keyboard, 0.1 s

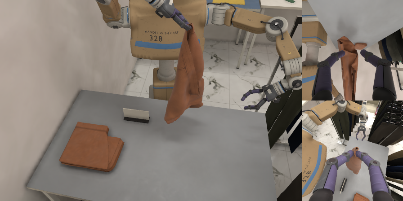R 120 486 828, 71 70 9, 11 2 -99, 0, tips 0 -5 147, 0 12 148. L 434 898 777, -78 63 1, -1 0 -100, 39, tips 0 28 146, 0 -27 147. Base. Camera 1177, -3 74 67, 100 4 0

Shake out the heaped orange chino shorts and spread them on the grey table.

R> d1 w2 i1 q1 L> a1 f2
